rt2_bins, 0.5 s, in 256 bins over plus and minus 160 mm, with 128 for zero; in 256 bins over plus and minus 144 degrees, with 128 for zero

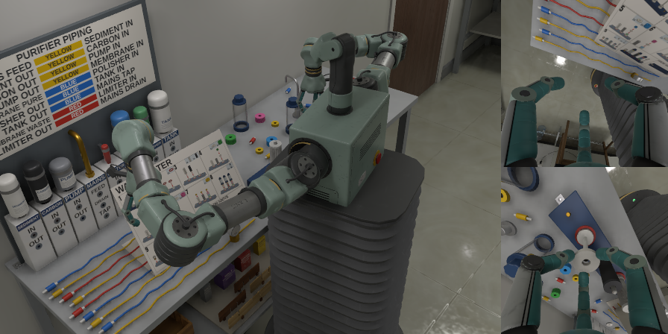R 304 -416 979, 0 0 -100, -24 97 0, 39, tips 0 -26 146, 25 14 146, -25 13 146. L 345 433 1122, 1 0 -100, 64 -77 1, 69, tips 0 43 147, 37 -21 147, -37 -21 147. Base. Camera -445 1123 2017, 45 -66 -60, -85 -52 -6

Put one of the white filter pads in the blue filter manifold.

0 128 129 70 128 128 128 212 128 128 128 128 128 128 128 128 128 128 128 128 128 128 128 130 128 128 128 128 128 128 128 128 128 128 128 128
